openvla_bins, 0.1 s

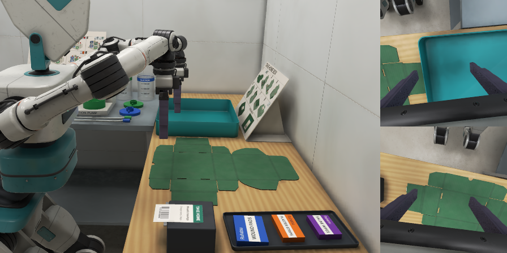R -81 1 1148, -3 94 33, -7 -33 94, 128. L -57 -90 1594, -3 94 33, -7 -33 94, 128. Camera 564, 3 -94 -33

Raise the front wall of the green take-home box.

128 128 128 128 128 128 255 129 129 127 127 128 127 255
